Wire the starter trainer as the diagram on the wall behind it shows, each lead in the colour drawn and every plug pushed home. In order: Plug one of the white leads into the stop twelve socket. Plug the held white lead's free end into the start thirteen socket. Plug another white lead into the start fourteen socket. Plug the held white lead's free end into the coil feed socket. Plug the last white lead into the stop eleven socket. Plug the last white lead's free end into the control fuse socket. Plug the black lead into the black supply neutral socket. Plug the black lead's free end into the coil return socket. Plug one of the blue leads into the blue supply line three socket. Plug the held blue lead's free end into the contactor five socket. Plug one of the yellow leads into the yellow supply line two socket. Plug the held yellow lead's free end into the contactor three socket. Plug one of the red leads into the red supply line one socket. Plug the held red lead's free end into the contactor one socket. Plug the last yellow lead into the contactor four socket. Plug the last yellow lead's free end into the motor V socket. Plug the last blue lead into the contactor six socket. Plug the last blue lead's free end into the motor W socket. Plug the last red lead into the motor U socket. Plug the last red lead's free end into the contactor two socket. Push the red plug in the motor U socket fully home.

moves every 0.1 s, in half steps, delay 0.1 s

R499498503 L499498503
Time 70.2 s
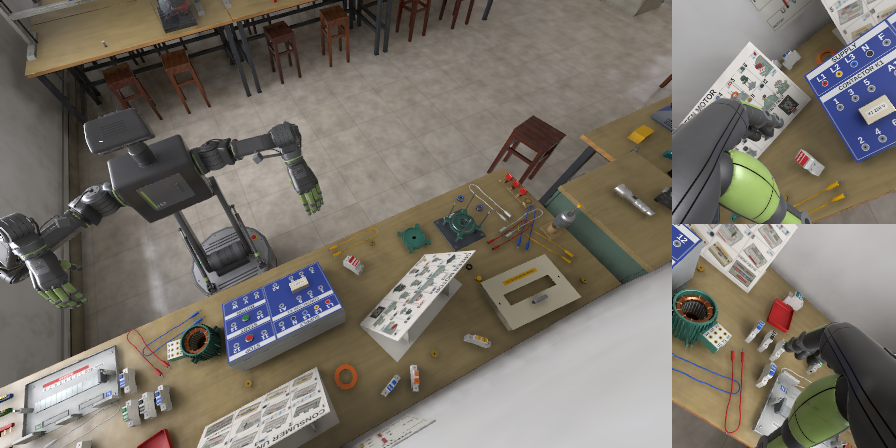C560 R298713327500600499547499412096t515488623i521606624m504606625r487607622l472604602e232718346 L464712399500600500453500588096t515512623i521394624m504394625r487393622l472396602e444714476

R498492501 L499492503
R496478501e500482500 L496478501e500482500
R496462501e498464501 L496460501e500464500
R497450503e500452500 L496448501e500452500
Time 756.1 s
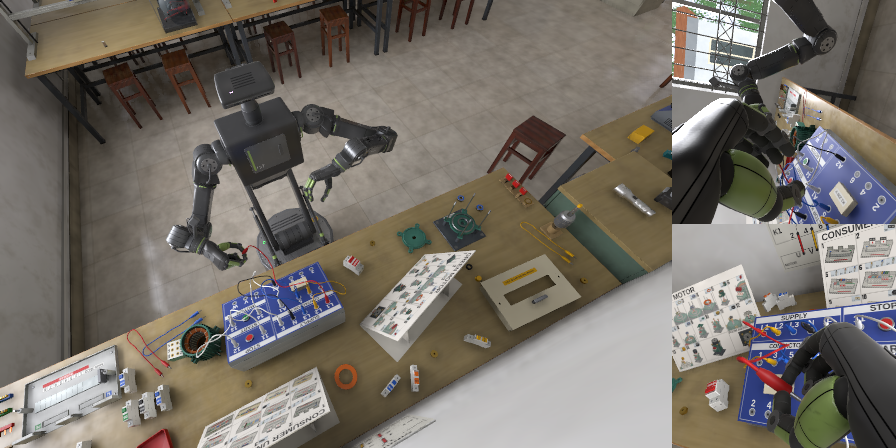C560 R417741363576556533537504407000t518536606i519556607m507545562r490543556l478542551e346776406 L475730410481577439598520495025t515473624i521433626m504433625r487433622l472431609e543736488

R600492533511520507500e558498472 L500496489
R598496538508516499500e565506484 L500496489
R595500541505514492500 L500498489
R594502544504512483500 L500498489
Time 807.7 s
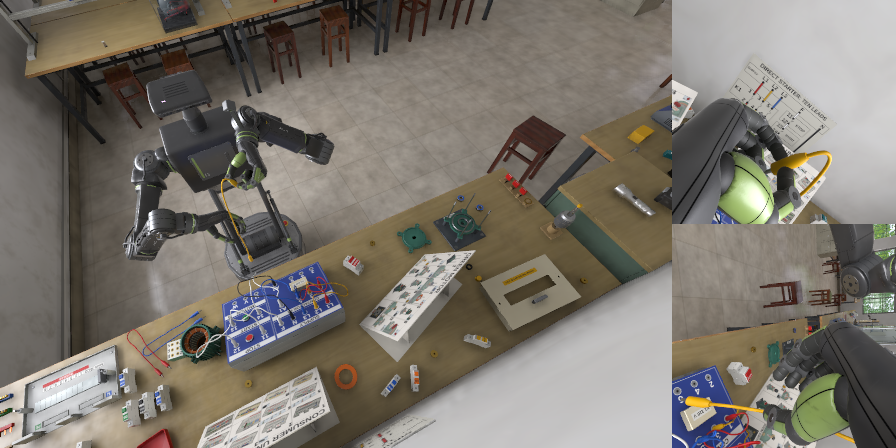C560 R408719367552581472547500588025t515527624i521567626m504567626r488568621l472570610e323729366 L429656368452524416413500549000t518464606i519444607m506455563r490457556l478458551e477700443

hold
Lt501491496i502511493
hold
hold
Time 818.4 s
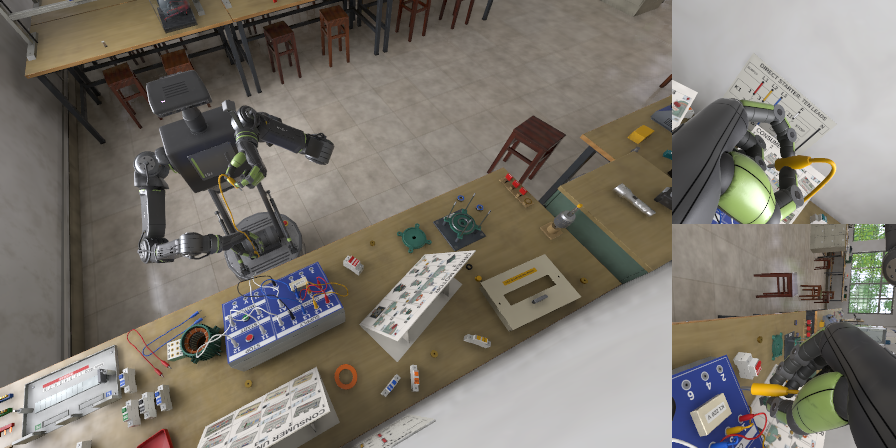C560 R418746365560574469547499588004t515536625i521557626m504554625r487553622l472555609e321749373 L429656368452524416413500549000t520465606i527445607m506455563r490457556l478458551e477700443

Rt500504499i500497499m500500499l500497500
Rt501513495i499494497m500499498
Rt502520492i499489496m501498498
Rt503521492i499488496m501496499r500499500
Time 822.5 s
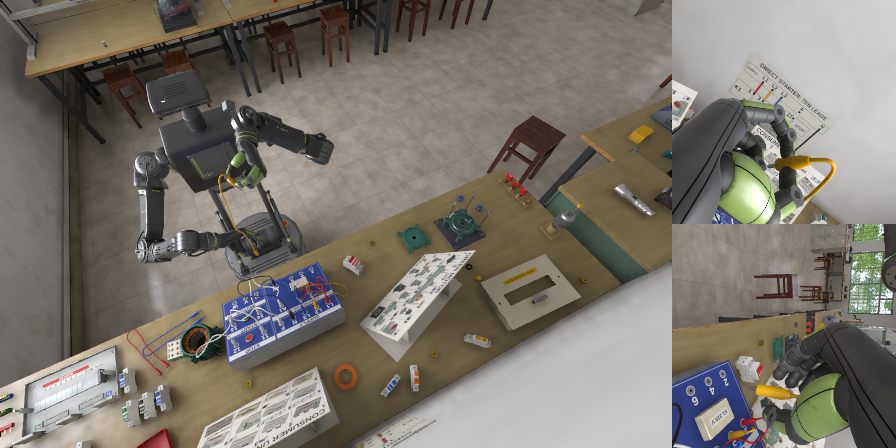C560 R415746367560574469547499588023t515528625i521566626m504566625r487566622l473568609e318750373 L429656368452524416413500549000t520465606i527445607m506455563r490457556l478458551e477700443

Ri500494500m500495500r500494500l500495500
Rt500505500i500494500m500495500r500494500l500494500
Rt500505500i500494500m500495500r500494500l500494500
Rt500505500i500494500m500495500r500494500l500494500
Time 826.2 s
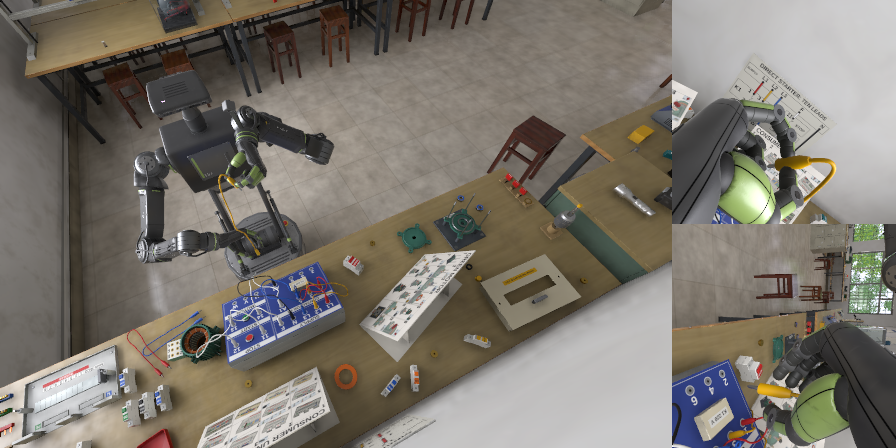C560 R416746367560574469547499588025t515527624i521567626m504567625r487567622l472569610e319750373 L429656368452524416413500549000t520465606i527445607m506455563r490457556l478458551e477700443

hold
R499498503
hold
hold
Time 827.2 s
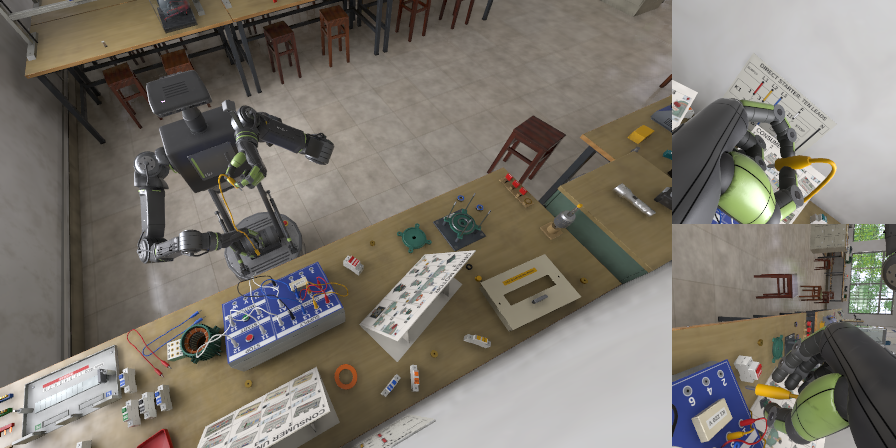C560 R417746367560574469547499588017t515530624i521562626m504563625r487562622l472564610e320750373 L429656368452524416413500549000t520465606i527445607m506455563r490457556l478458551e477700443

Rt500503500i500494500m500495500r500494500l501494500
Rt500503500i500494499m500495500r500494500l500494500
Rt500504500i500494499m500495500r500494500l500494500
Rt500499500i500499500m500495500l500495500
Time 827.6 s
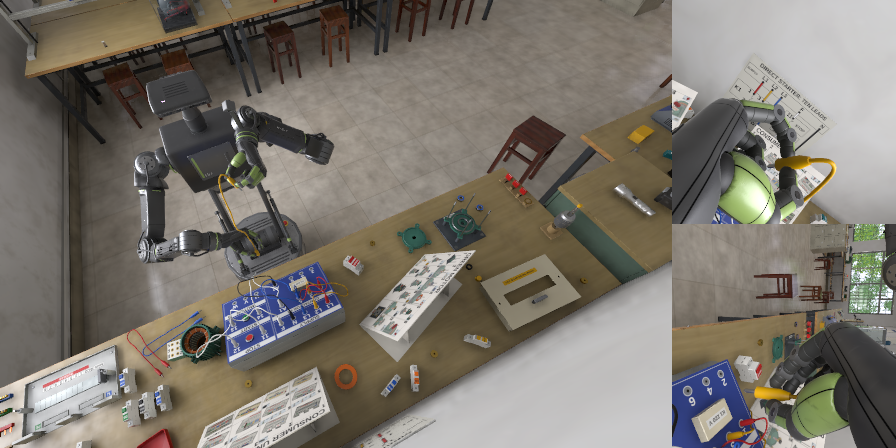C560 R417746367560574469547499588009t515533624i521556626m504557625r487555622l472557610e320750373 L429656368452524416413500549000t520465606i527445607m506455563r490457556l478458551e477700443

Rm500495500
Rt500503499i500498499m500500499r500497499l500497499
Rt501512497i499493498m500499499
Rt502520494i499490496m500498498
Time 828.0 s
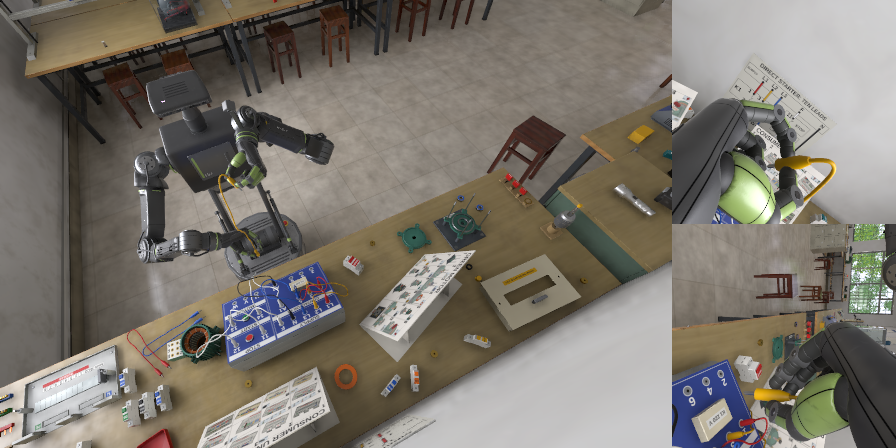C560 R417746367560574469547499588007t515532624i521556626m504553625r487551622l472552609e320750373 L429656368452524416413500549000t520465606i527445607m506455563r490457556l478458551e477700443

Rt503521492i499487495m501496498
Rt503519493
Rt503519493m501495498r500499500
hold
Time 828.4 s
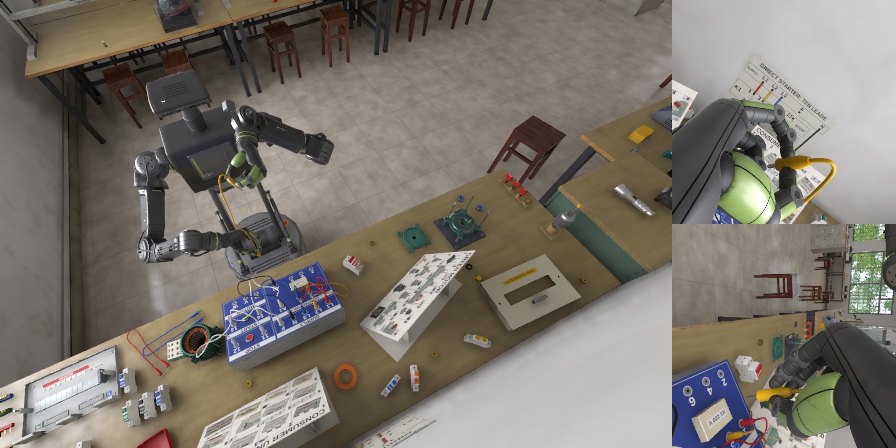C560 R417746367560574469547499588002t514537623i522555626m505554625r487550621l472551609e320750373 L429656368452524416413500549000t520465606i527445607m506455563r490457556l478459551e477700443

Rl500499500
Rt502514495i499489496m500495498
Rt502512496i499490497
Rr500499500
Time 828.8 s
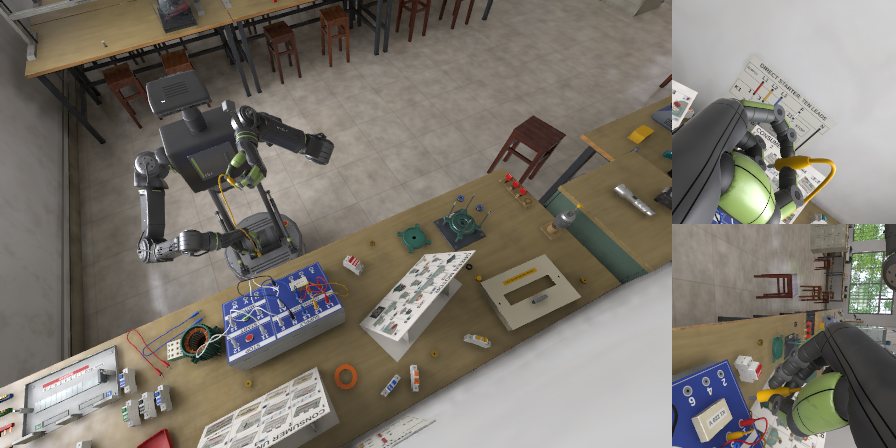C560 R417746367560574469547499588002t515538623i522555626m504555625r487549621l472551609e320750373 L429656368452524416413500549000t520465606i527445607m506455563r490457556l478458551e477700443

Rt502513496
hold
L506514511504504499500
L525552531516516498500
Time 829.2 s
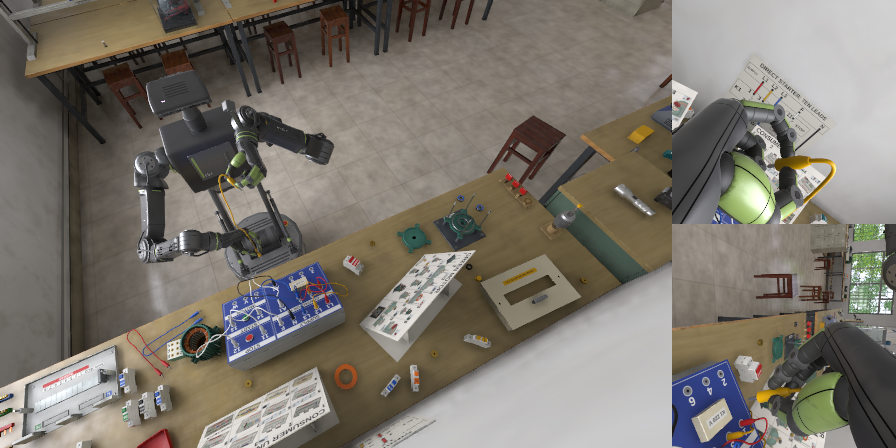C560 R417746367560574469547499588002t514537624i522555626m504554625r487548621l472550609e320750373 L429656368452524416413500550000t520465606i527445607m506455563r490457556l478459551e478701444

R507500508 L541584551526528496500
R531504520 L548596559528532496500
R551508532498502501500 L548600559525534497500
R555512533496502500500 L545602556521534499500
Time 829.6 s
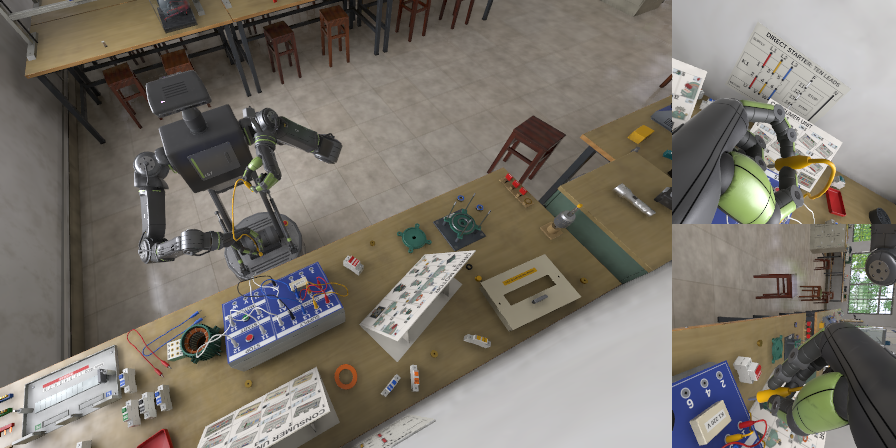C560 R421747370560574469547499588002t514537624i522555626m504554625r487548621l472550609e324751374 L437675379438539432424492565000t520465606i527446607m506455563r490457556l478458551e488716459

R553514531 L541602553519532499500
R551518528497502499500 L539602552515530501500
R550524526497502499500 L538604550510530503500
R549528522497502499500t502514495i498489496m500494498r500499500l500499500 L538606550505528502500
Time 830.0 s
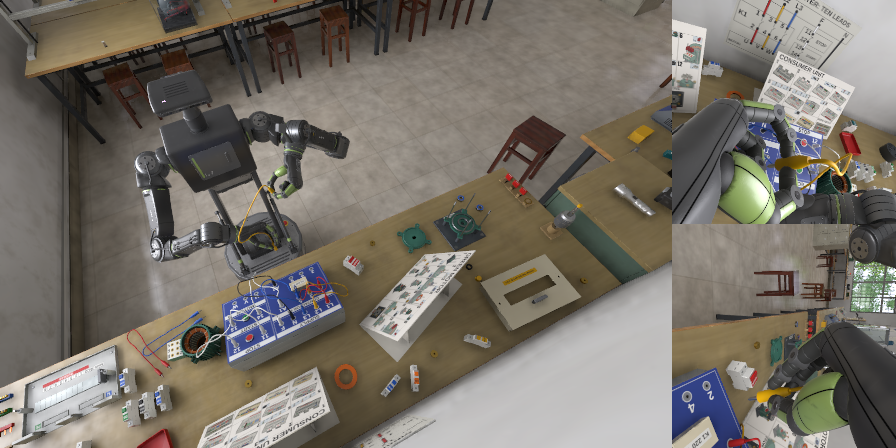C560 R433751376560573466549501587002t514537624i522555626m504554625r487548621l472550609e333752376 L446698391424546454441483579000t520465606i527445607m506455563r490457556l478458551e493731481

R547532516497502499500 L536606549503524503500e496540619
R541536512 L532602546499520503500e490518615
R536540505497502499500 L531600542497518503500
R530542501496502500500 L529598538496514501500
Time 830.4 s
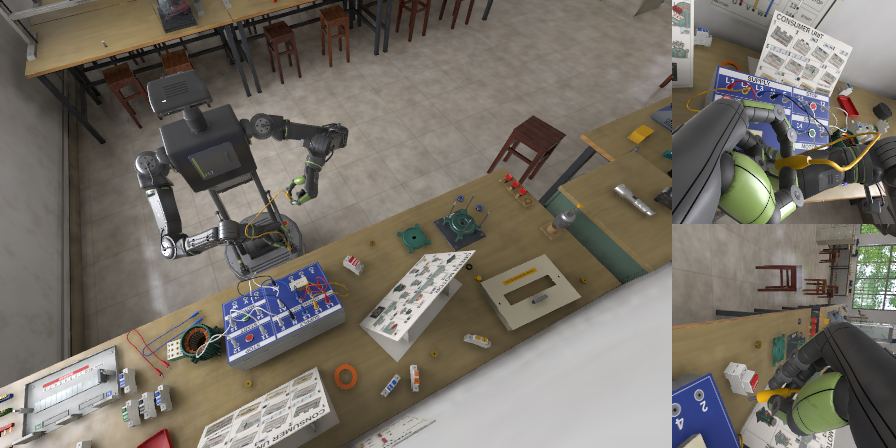C560 R444759379560572465549502587002t514537624i521555626m504554626r487547621l472549609e339755379 L453720402416544468456482588000t520465606i527445607m506455563r490457556l478458551e490737506

R527542498 L527596537496512501500e470546556
R525546493497502499500 L526600539494510500500e458570546
R526550490497502499500 L526610541493508498500e449580545
R520552486497502499500 L527614543492506495500e443574543
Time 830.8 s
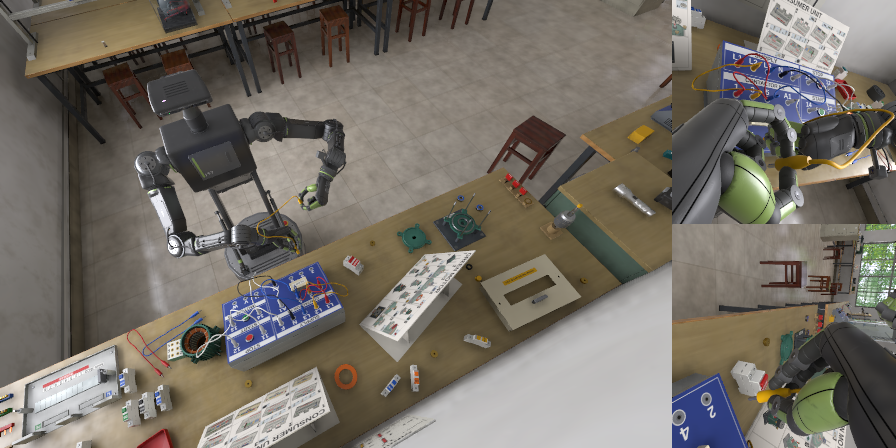C560 R450769378559571462551504586002t514537624i521555626m504554626r487547621l472549609e343757383 L460742410413542473464485592000t520465606i527445607m506455563r490457556l478458551e482750517

R518554485497502499500 L526616541491504493500e439570538
R513548482 L526614539489500489500e440560533
R509544484497500499500 L523616538491500486500e440552529
R505536485 L522614536490498485500e443546524
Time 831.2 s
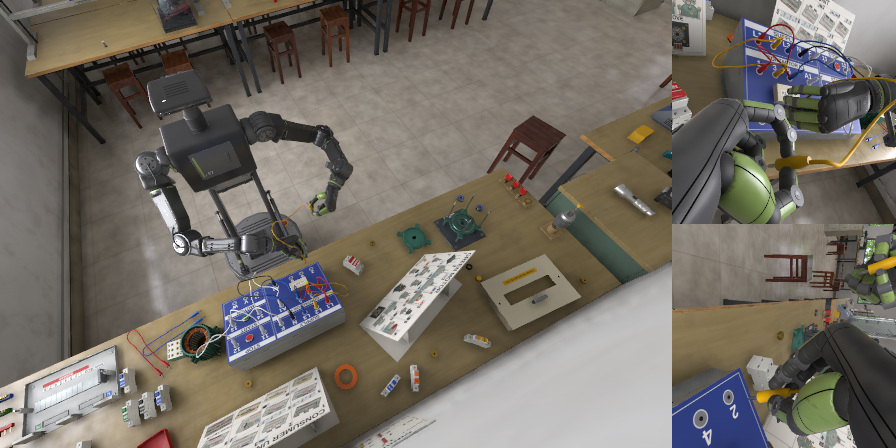C560 R454781375559571461551505586002t514537624i521555626m504554626r487547621l472549609e345760385 L466767419415545471465494593000t520465606i527445607m506455563r490457556l478458551e469763525

R504528488 L522614535492496484500e445540519
R502516493500502500500 L514580525495496487500
L504532511
hold
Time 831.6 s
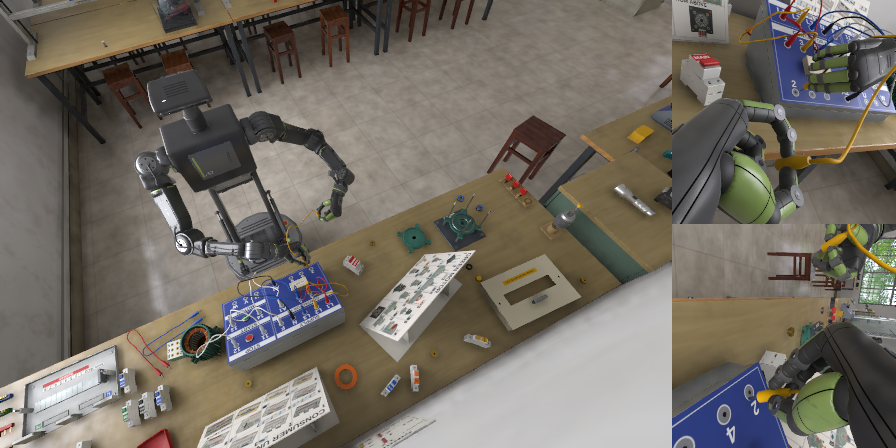C560 R456786373559570460552505586002t514537624i521555626m504554626r487547621l472549609e345761386 L470788425420550467463502593000t520465606i527445607m506455563r490457556l478458551e460769527

hold
hold
hold
R482494498
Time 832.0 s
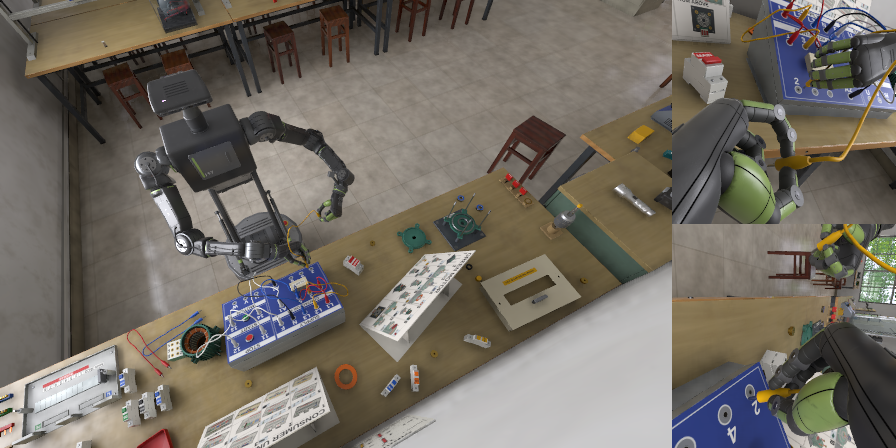C560 R456786373559570460552505585002t514537624i521555626m504554626r487547621l472549609e345761386 L470788425420551467463502593000t520465606i527445607m506455563r490457556l478458551e460769527

R466492494498500501500t501514495
R460494490
R463498488499500503500
R476500494
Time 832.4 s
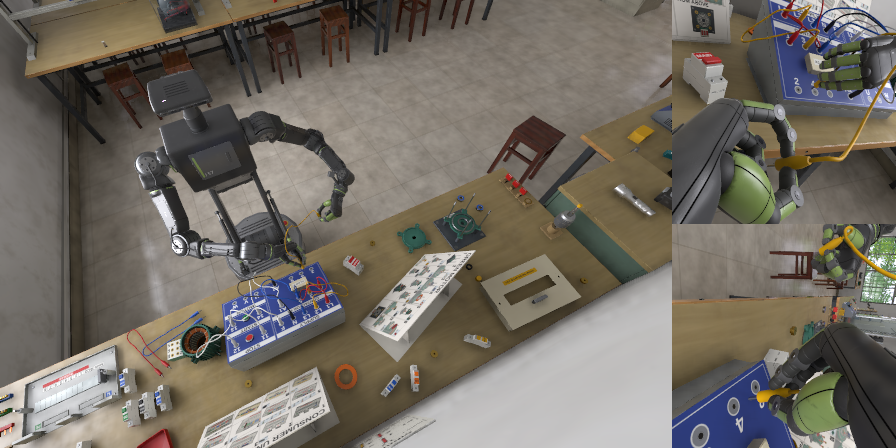C560 R449785371558570459552506585002t514537624i521555626m504554626r487547621l472549609e339762385 L470788425420551467463502593000t520465606i527445607m506455563r490457556l478458551e461769527

L498498501
hold
hold
R499502496501500497500
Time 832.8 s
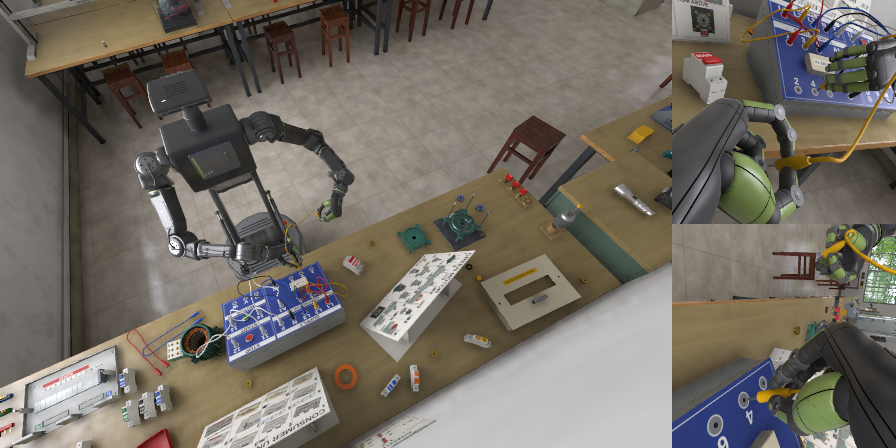C560 R448786370558571459552507585002t514537624i521555626m504554626r487547621l472549609e338762384 L470788425420551467463502593000t520465606i527445607m506455563r490457556l478458551e461769527

R500506494
R500508496502500499500
R500506496
R499502498
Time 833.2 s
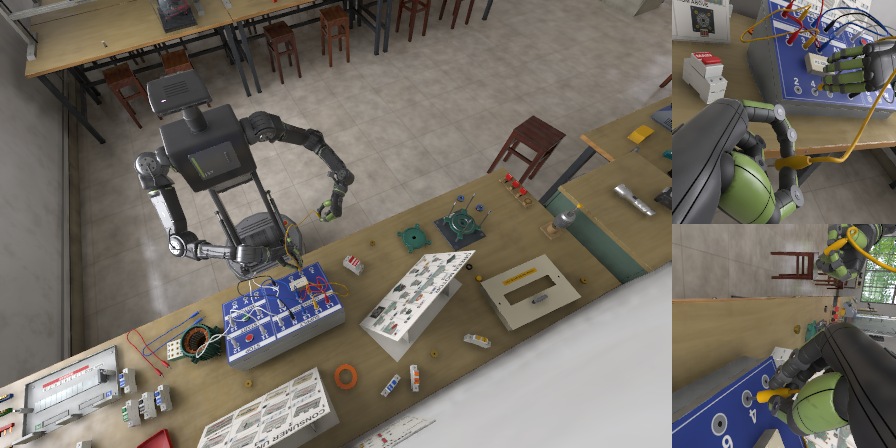C560 R448787369558571460552506585002t514537624i521555626m504554626r487547621l472549609e339762385 L470788425420551467463502593000t520465606i527445607m506455563r490457556l478458551e461769527

hold
hold
R499506496499500498500
R500512494499500496500
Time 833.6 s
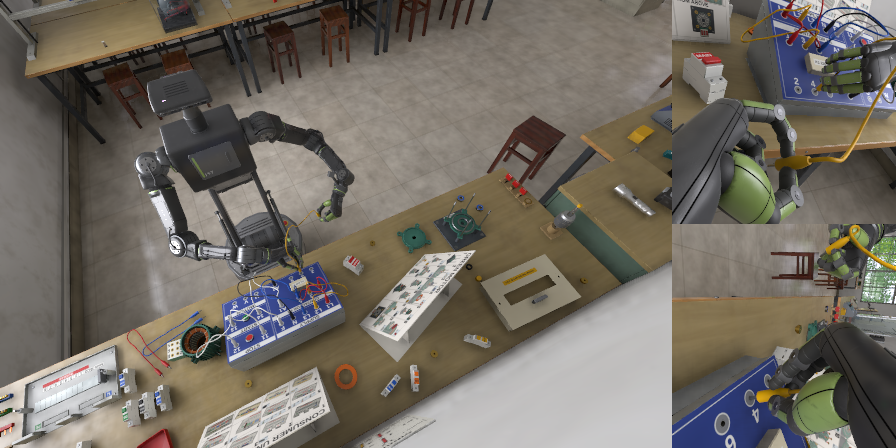C560 R448788369558571460552506585002t514537624i521555626m504554626r487547621l472549609e339763385 L470788425420551467463502593000t520465606i527445607m506455563r490457556l478458551e461769527

R498518490t501515495m501494497
R498522488t501517494i499488495m501493496
R499520487t502519493i499487495
R499524485i499486495m501492496
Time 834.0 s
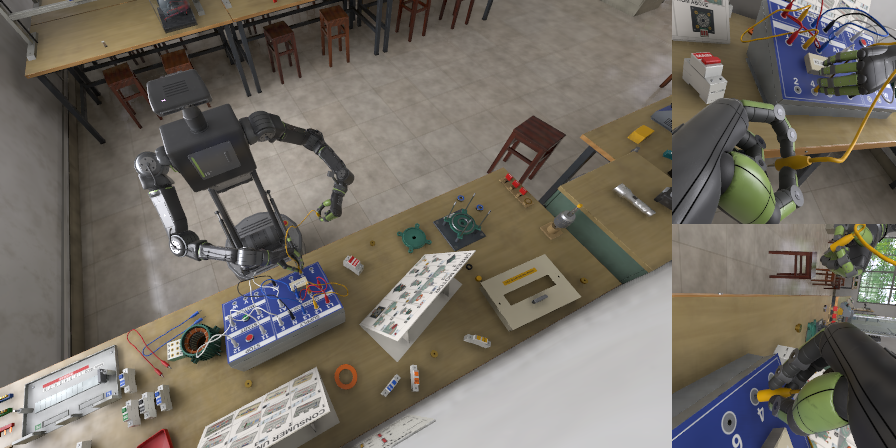C560 R448790368560569460551505586002t513538624i521555626m504554626r487547621l472549609e339763386 L470788425420551467463502593000t520465606i527445607m506455563r490457556l478458551e461769527

R499522485
R499524485t504519492i498486494m501492496
R500522483
R500516483
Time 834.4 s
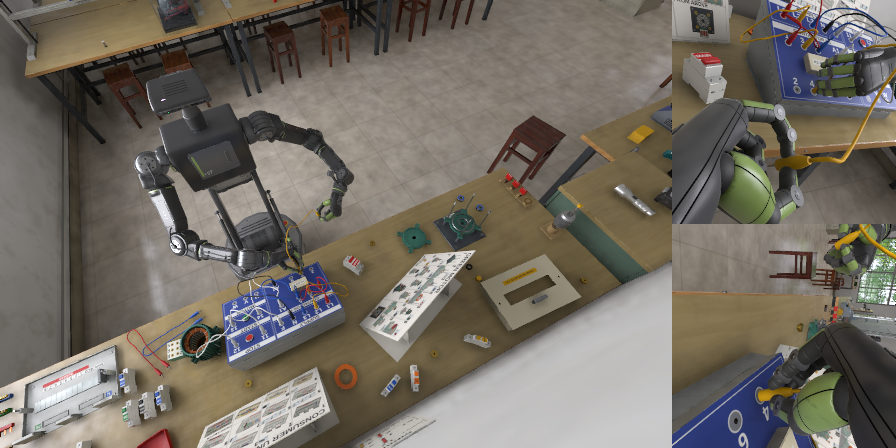C560 R449791367560569460551505586001t512539623i521555626m504555626r487547621l472549609e339764386 L470788425420551467463502593000t520465606i527445607m506455563r490457556l478458551e461769527

R501518487
R501520491
R500520489
R501518487499502503500
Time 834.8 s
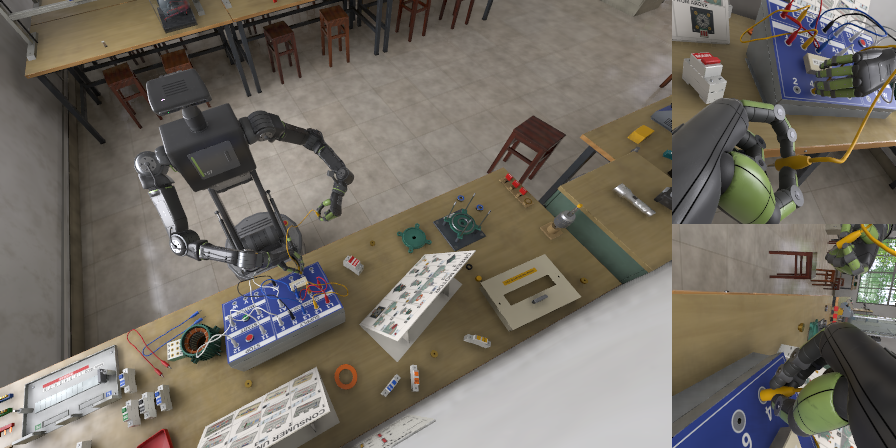C560 R448792367560569460551505586002t512539623i520556626m504556626r487547621l472549609e339764386 L470787425421551467463502593000t520465606i527445607m506455563r490457556l478458551e461769527

R502508493
R500498500
R500496500
hold
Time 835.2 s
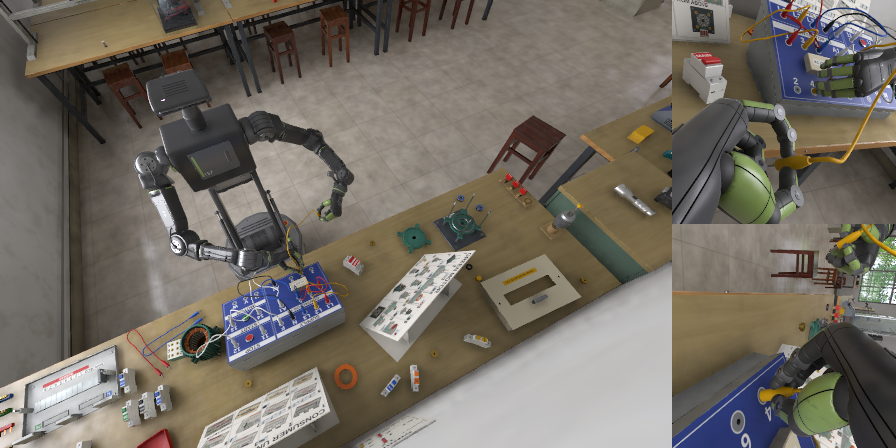C560 R448791368559570459552506585002t512539623i520556626m504556626r487547621l472549609e339764386 L470788425420551467463502593000t520465606i527445607m506455563r490457556l478458551e461769527

hold
hold
Rt502510497i500492498m500495498
Rt500501500i500499500m500499500
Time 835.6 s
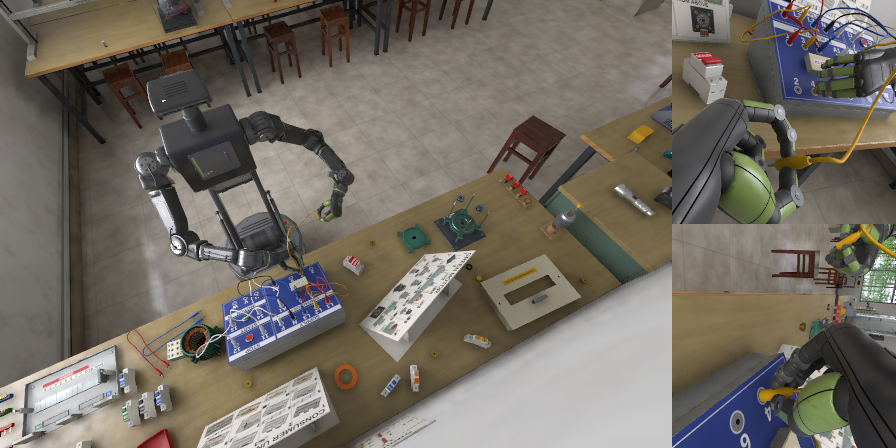C560 R448791368559570459552506585003t512538623i521556627m504556627r487547621l472549609e339764386 L470788425420551467463502593000t520465606i527445607m506455563r490457556l478458551e461769527

Rt500498500i500502500m500502500r500502500l500502500
Rt500496500i499505500m500504500r500505500l499505500
Rt501489500i499512499m501508498r499517501l499512501
Rt502487500i500515499m500511498r499518500l499515501
Rt502493501i501508499m500507499r500514500
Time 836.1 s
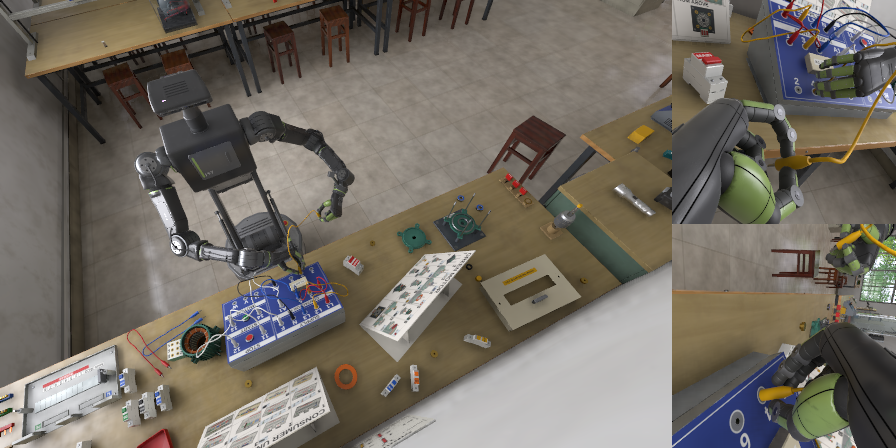C560 R449792367559570459552506585022t513529623i520567626m505564625r486561622l471560610e339764386 L470788425420551467463502593000t520465606i527445607m506455563r490457556l478458551e461769527

Ri501501500l502508500
R490490508t501501501i501497500r501502500l502505499
R481474522i500497500
R472462534
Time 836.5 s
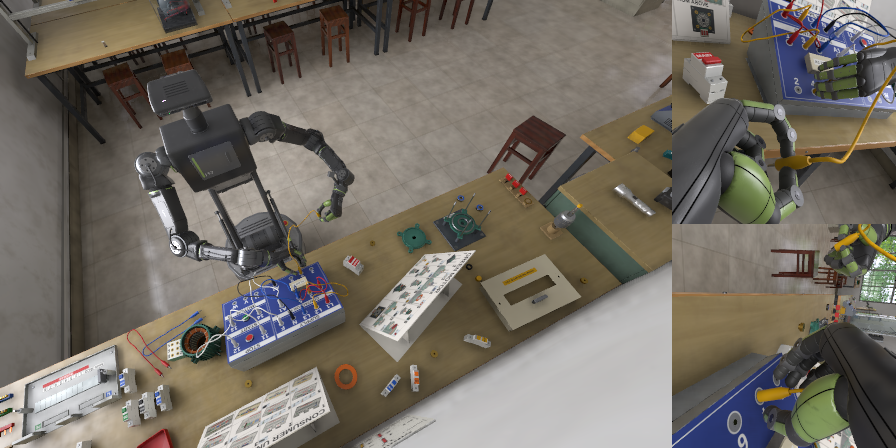C560 R447789369559569459552506585026t514526624i521568626m504567625r487567621l473569609e337764385 L470788425420551467463502593000t520465606i527445607m506455563r490457556l478458551e461769527

R467456542m500499500
R466454547 L477488490510498503500
R463452550503498501500 L442470466527496509500
R457452544504500500500 L415456451538492511500
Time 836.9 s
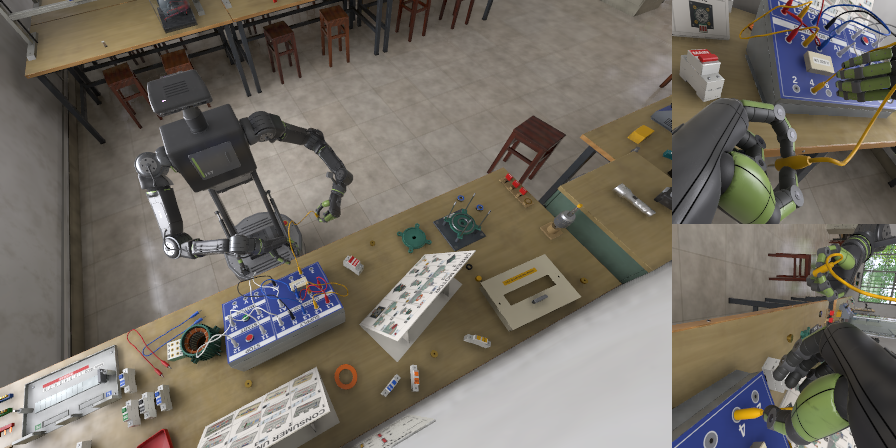C560 R440780379559570459552506585025t515527625i521567626m504567625r487567621l473569609e331765384 L465785422419551471462492592000t520465606i527445607m506455563r490457556l478458551e464766527

R446456533506500500500 L405454448540490509500
R435462520508502499500 L404456449534486506500
R426468513510502498500 L406460450529482504500e535496433
R421468506510502498500 L404462451522480500500e512526418
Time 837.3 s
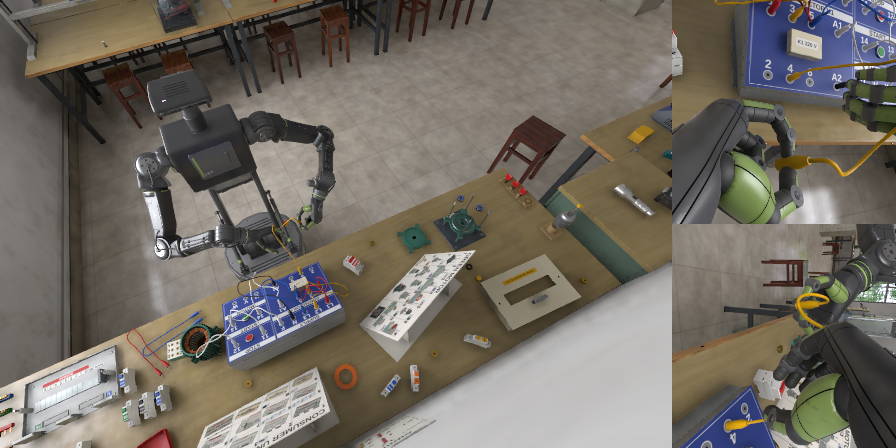C560 R427771384559571462553500585025t515527625i521567626m504567625r487567621l473569609e320765383 L446777410419554476454467582000t520465606i527445607m506455563r490457556l478458551e475760517

R419468505510502498500 L404464449513478499500
R418470503513502499500 L404468449504476500500
R417470501513502499500 L404472449496476501500
R417470501512504498500 L402476450488476502500
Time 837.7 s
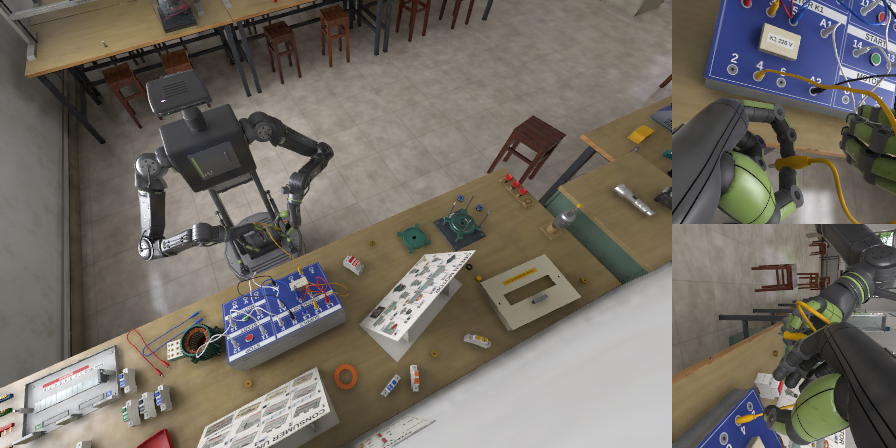C560 R410765384559574467555493583025t515527625i521567626m504567625r487567621l473569609e305763383 L426771398424555465440464572000t520465606i527445607m506455563r490457556l478458551e470771497

R418470503512504498500 L402478451481476505500
R420470503512502498500 L402482451475478512500
R420470503513502499500 L404488451468482516500t499489494i494508495
R420470503511502500500 L406494450461486521500e387554500
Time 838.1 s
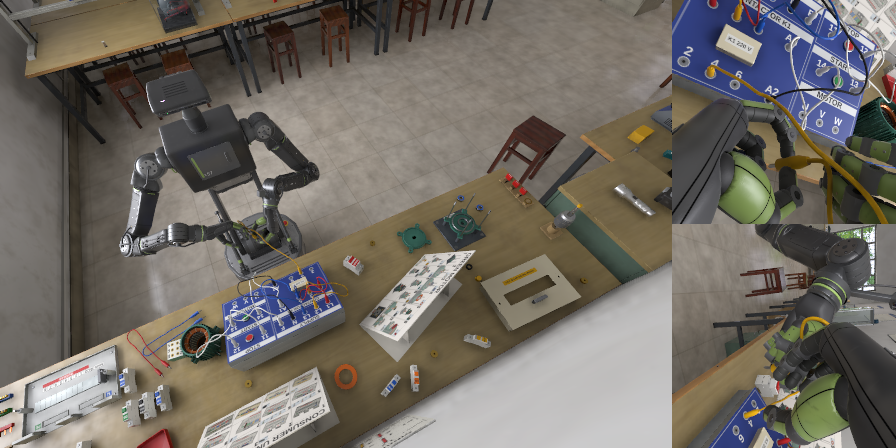C560 R392759384560575472557485581025t515527625i521567626m504566625r487567621l473569609e288759386 L405767386427541445432471568000t519464606i525445608m506455563r490457556l478458551e449786486

R420470503510502498500 L408496449459488526500e390542514
R439478504508502499500m499501500 L430500462465492522500e420524513
R471488502 L466500483i500511493
L495502498494500502500
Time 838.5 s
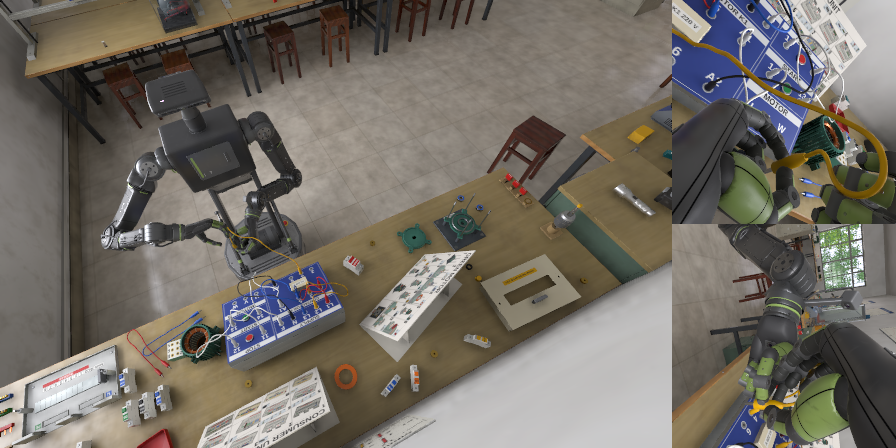C560 R379755385560576476558480579025t515527625i521567626m504567625r487567621l473569609e275755390 L389766377427518434432478570000t517464605i519444608m506455563r490457556l478458551e433791487

hold
L505500502
Rm501500500
hold
